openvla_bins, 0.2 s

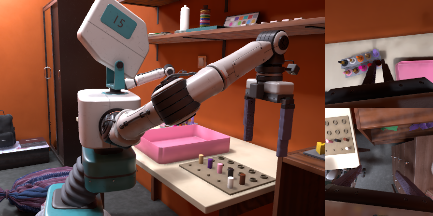R 266 94 748, -2 98 17, 30 17 -94, 128. L 141 -6 1740, 40 81 43, 57 15 -81, 20. Base. Camera 463, 2 -98 -17

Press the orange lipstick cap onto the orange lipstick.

128 128 128 128 128 128 255 125 122 165 128 117 127 1 128 128 128
